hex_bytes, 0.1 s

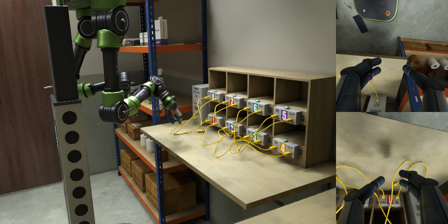R 27 427 1562, 31 91 26, -64 0 77, 30, tips 0 -24 146, 12 23 147, -12 23 147. L -234 426 1765, 23 97 10, -42 1 91, 46, tips 0 32 145, 12 -31 147, -12 -31 147. Base. Camera 1402, -1 23 97, 100 5 0

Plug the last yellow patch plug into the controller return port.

7C1856835800800800C3C8008008008008008008008008007F98047FF800800800A25800800800800800800800800800800800800
